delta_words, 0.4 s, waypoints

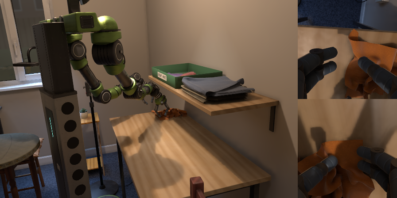R 65 630 1805, 7 100 2, -98 7 -18, 28, tips 0 -23 145, 12 22 147, -12 22 147. L -34 569 1968, 15 99 4, 95 -15 27, 30, tips 0 24 145, 12 -23 146, -12 -23 146. Base. Camera 670, -2 27 96, 100 6 0

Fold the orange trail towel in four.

R right 7 down 23 away 1 tipnear 1 tipleft 4 open 1t500500500i500500500m500500500 L right 0 close 1t500500500i500501500m500500501 B500500500
